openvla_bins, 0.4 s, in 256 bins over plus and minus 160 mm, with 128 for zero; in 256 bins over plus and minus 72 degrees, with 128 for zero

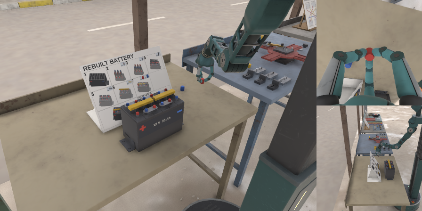R 249 -148 1250, 0 82 58, 31 55 -78, 15, tips 0 -15 151, 14 8 151, -15 8 151. Base. Camera 664, 1 -82 -57

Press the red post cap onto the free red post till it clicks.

85 131 70 128 113 118 53 128 128 128 128 128 128 128 128 128 128 128 128
